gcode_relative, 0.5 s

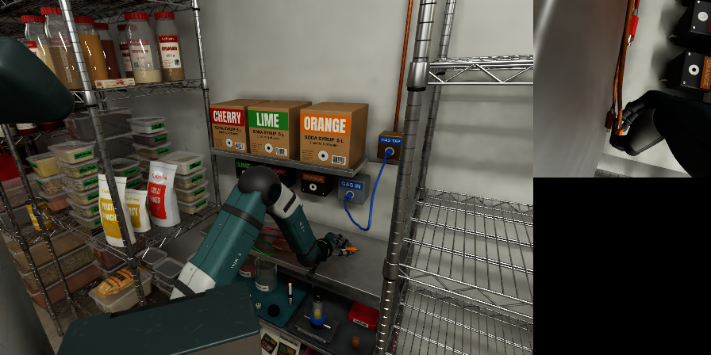R 383 -569 863, -9 -87 -48, 96 -21 20, 15, tips 14 32 124, 24 63 126, 6 62 124. Base. Camera -401 -65 1513, 90 -24 -37, -28 -96 -4

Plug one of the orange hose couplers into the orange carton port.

G91 G1 X-0.3 Y0.5 Z1.9 A0.0 B0.0 C0.0 S0.3
M100 (middle) 0.1 1.4 0.3
